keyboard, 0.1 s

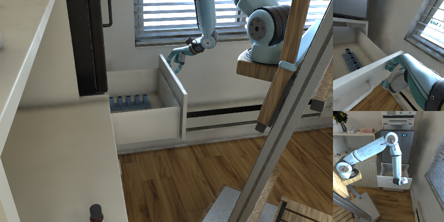R 42 595 1448, -36 92 -12, -68 -17 72, 36, tips 15 20 124, 23 71 125, 6 73 125, -10 40 66, -21 39 60. Camera 1311, 1 50 87, 100 -2 0

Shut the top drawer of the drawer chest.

> a20 s5
